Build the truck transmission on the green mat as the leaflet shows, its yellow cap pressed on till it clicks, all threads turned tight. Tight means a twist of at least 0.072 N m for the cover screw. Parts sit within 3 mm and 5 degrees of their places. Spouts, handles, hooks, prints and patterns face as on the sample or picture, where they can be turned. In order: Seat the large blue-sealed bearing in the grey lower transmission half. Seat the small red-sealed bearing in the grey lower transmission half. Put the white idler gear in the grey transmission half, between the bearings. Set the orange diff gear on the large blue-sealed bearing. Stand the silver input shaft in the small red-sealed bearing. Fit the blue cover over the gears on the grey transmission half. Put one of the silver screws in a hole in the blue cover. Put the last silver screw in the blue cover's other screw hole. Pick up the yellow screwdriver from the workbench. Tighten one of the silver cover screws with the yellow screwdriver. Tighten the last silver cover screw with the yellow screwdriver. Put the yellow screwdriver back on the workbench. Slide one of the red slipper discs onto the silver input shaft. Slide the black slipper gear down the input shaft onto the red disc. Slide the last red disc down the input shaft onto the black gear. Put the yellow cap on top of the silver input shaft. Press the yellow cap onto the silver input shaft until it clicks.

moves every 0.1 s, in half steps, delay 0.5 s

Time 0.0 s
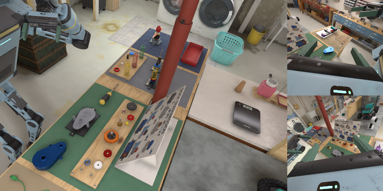C545 R406601367591529529530504405110e296612310 L416620424514529405401500485110e434666511

hold
R498492501e493490504 L498492501e499488506
R494474502499500498500e482464512 L496474501499500498500e495466518
R491454504e471440519 L492454503498500497500e487446525
R492444503499500498500e469426522 L493446504e483436525
R497448502e471424526 L497448502502500499500e481440522
R502458499500500500500e475426524 L502458499e476450522
R507472496501500502500e478426524 L505472497501500502500e470464527
R511494495502500503500e484432523 L509494496501500504500e468484528
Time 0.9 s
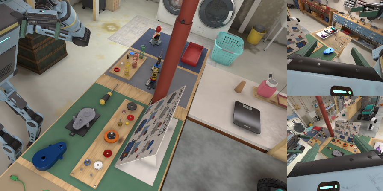C545 R405597367591529529530503405110e294609311 L416615424514529405401501485110e434663513

R511508498e494462516 L511508498e481500519
R506510498
R502504499
R497492499500500500500
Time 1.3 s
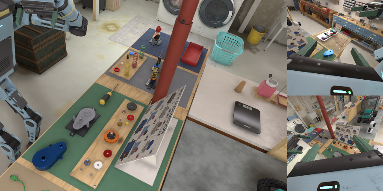C545 R404585367591528529530503405110e286588318 L415604424514529405401502485110e428647519

L497496502500500500500
L498498501 B503502498
B513507493
B527514487
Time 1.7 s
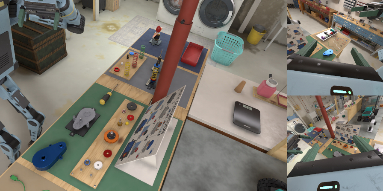C545 R406587367591529530530504405110e286584320 L417605424514529405401500485110e426648522

B539519481
B547523477
B549524476
B546523478
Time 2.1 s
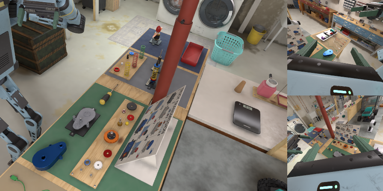C545 R406586366591529529529504404110e287583320 L417604423513529405401500486110e429647521

B538519481
B526513486
B513506493
hold
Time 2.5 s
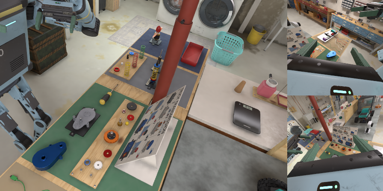C545 R424586365593530523522504403110e300584326 L439605420507529405400499493110e455647517

hold
R493498501
hold
hold
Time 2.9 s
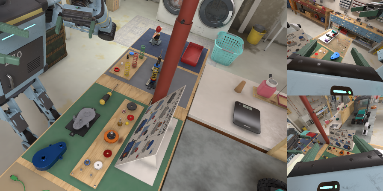C545 R435587362594530519518504402110e309583330 L452605418502529404400499497110e472647514

L503500500
hold
hold
hold
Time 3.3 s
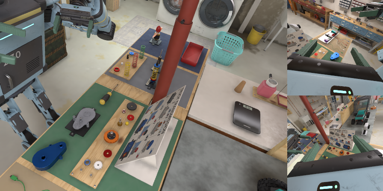C545 R432586362594529519518504402110e308583329 L450605417503529404400500497110e471647514

hold
R502500499
R499500493500502500500
R497502484503504500500
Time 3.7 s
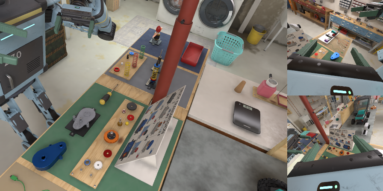C545 R433586362594529519518504402110e308583329 L450605417503529404400500497110e471647514

R497502471504506499500
R498506460504506499500
R496508451507508499500
R495512444508512501500
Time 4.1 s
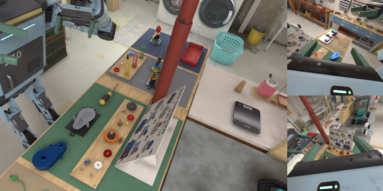C545 R433586362594530518518504402110e308584329 L450605417503529404400500497110e471647514

R496516439508512501500
R495522434510512500500
R495532429511514501500
R496540426513514503500
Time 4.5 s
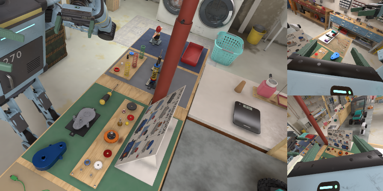C545 R432587355595529515514507401110e307587328 L450605418503529404400500497110e471647514

R500548428514514504500
R502556431515512506500
R506566435515510508500e507554481
R511576444515510508500e512560480
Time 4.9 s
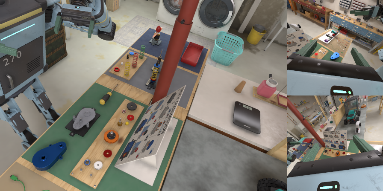C545 R431592341596528509505515401110e305595324 L450605418503529404400500497110e471647514

R516584453516508510500e517560480
R523590465515506511500e527560480
R529596476513504515500e537562479
R536602491511500517500e543562480
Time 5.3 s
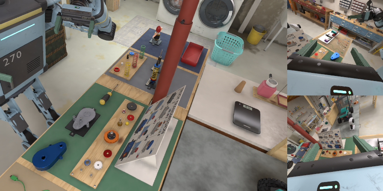C545 R431606324595532503494527404110e305610319 L450605418503529404400500497110e471647514

R539602504510498518500e551558483
R542590517506496516500e554548487
R547608528507492520500e561546489
R549596537503490519500e565538490
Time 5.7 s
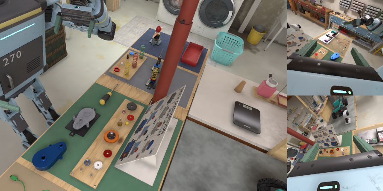C545 R436626315592540502486537408110e311624314 L450605418503529404400500497110e471647514

R547588544498490520500e567530493
R542590551495490522500e570526497
R541574552493488519500e570516499
R536576553490486519500e568512501
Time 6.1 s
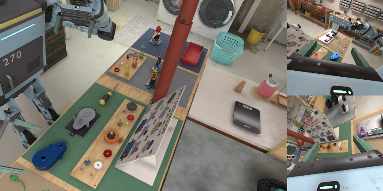C545 R445649319585552509485540410110e323636311 L450605417503529404400500497110e471648514

R533570553487486519500e568508503
R530560548486488517500e565500506
R524552545484488516500e560496507
R519550539483488514500e556494508
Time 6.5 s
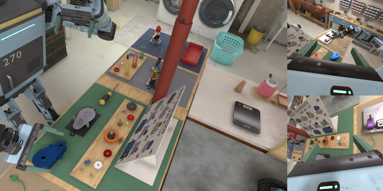C545 R454666328576563513486536408110e335640310 L450604417503529404400500497110e471647514

R517542533483490514500e552492509
R515534527483490511500e547490510
R512532521483492511500e542490510
R510526515484492508500e536488509
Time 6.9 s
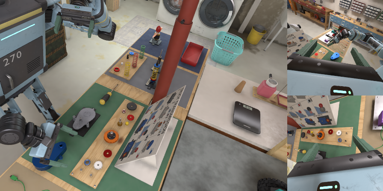C545 R462682341564576514493524403110e353642311 L450605417503529404400500497110e471647514

R509518514487494506500e528488508
R506516511489496506500e522492508
R505512506491496505500e518494506
R503508503494496502500e511494504
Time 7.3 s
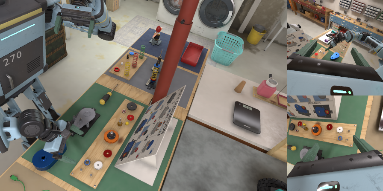C545 R465691347556583508499510401110e363640313 L450605417503529404400500497110e471647514

R501504502
R500500500498500501500
hold
hold
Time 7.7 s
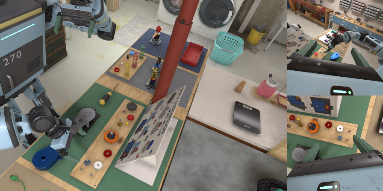C545 R467694349552585503503501400110e369638315 L450605418503529404400500497110e471647514

R500500500502500499460
R506508498502500499460
R515516496500500500460
R528528493500500500460
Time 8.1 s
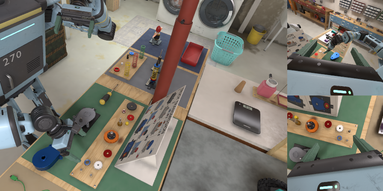C545 R467695349551586502504500400110e370637315 L450605417503529404400500497110e471647514

R538538489500500500473
R535548489
R528548493
R515538496500500497500
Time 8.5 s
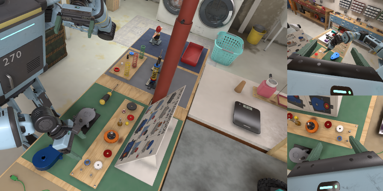C545 R468696349552586502504500400080e370638316 L450605417503529404400500497110e471647514

R506526498
R500514500
hold
hold
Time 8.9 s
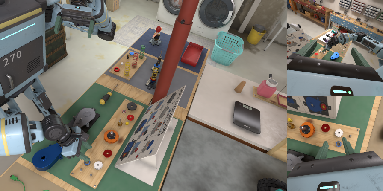C545 R475705347551586502504500400046e375642319 L450605418503529404400500497110e471647514

hold
R495510497
R488520495500500503500
R486530493
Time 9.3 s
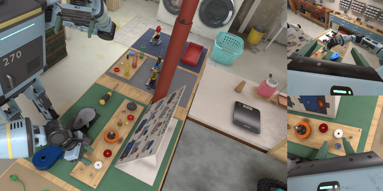C545 R476710347552585502504500400046e377645320 L450605417503529404400500497110e471647514

R491532495
R495532497
R499526498500500500469e504506502
R500518500
R501506502
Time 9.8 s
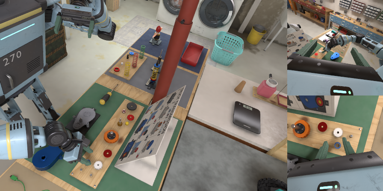C545 R475712346552586502504500400046e376646320 L450605417503529404400500497110e471647514

hold
hold
hold
R500502500
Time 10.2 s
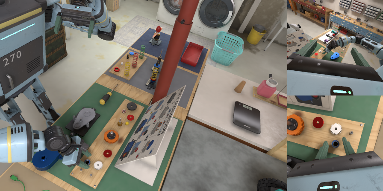C545 R473719345551586502504500400043e376648320 L450605417503529404400500497110e471647514

hold
hold
R500502500500500500531
hold
hold
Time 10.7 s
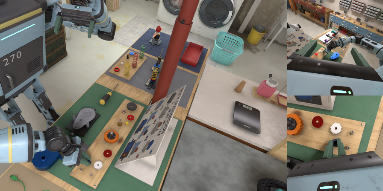C545 R473719345551586502504500400015e376648320 L450605418503529404400500497110e471647514

hold
hold
hold
R500492500
R499474498
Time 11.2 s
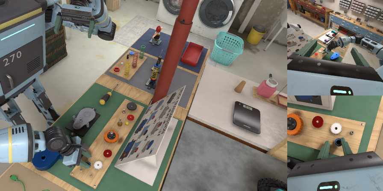C545 R473719346551586502504500400046e376648320 L450605418503529404400500497110e471647514

R500456500
R500450500500502500500
R500468500
R502502499
R501520502
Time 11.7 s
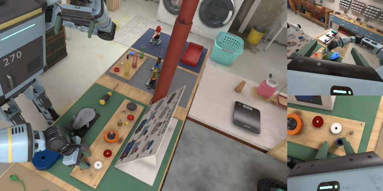C545 R473718346551586502504500400046e376648320 L450605417503529404400500497110e471647514

hold
R500502500
hold
hold
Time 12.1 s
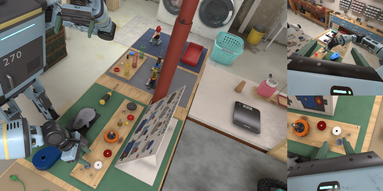C545 R473710345551586502503500400046e375645319 L450605418503529404400500497110e471647514

R501496494500506500500
R502492490500512500500
R503488485499516498500
R505492481499520498500
R504508486500514500500
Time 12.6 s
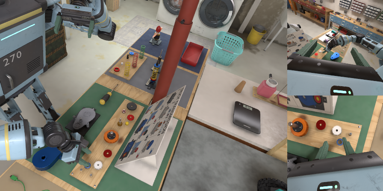C545 R473713346551586502503500400046e375646319 L450605418503529404400500497110e471647514

R503524495500506500500
R500520497
hold
R500498500
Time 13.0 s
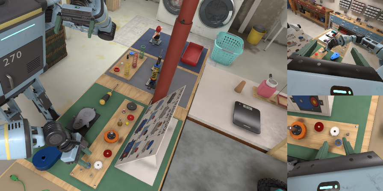C545 R474711343551586496493500400046e375646319 L450605418503529404400500497110e471647514

hold
R500502500
R501512502e504498502
R500524503
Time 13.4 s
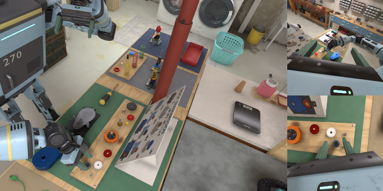C545 R474714342551586494488500401046e376647320 L450605417503529404400500497110e471647514

R500530503
R500530503501500502469
R500518500
hold
R500502500
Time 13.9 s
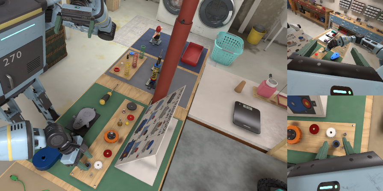C545 R474716342551586494488499401046e376648320 L450605417503529404400500497110e471647514

hold
hold
hold
hold
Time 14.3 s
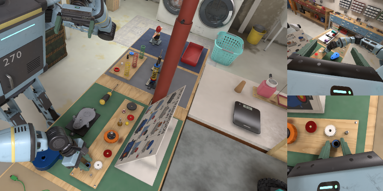C545 R474721342551586494488500401026e377650321 L450605417503529404400500497110e471647514

R500494500
R498484504
R495470525
R490464550
R485470572499498498500
R480480589
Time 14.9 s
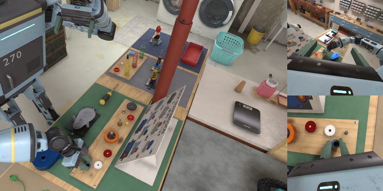C545 R474721342551586494488500401026e377649321 L450605417503529404400500497110e471647514

R480486595500498500500e524502514
R481486596e531500518
R480486595500496500500
R480488595
